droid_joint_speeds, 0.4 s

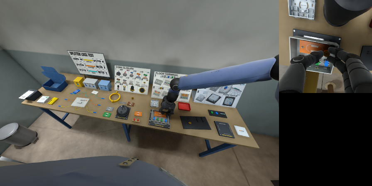R joints 95 23 -125 111 -57 -7 -109, 635 -64 73, 0 1 -100, 24 -97 -1, 11, tips 0 -17 177, 15 17 178, -15 16 178. Torso joints 886. Base. Camera 133 20 850, 64 22 -74, 32 -95 0

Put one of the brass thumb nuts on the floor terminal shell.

[-0.01, 0.00, 0.00, -0.01, 0.00, 0.00, -0.01, 1.00, 0.000, 0.000, 0.000, 0.000, 0.000, 0.000, 0.000, 0.000, 0.000, 0.000, 0.000, 0.000, 0.000]
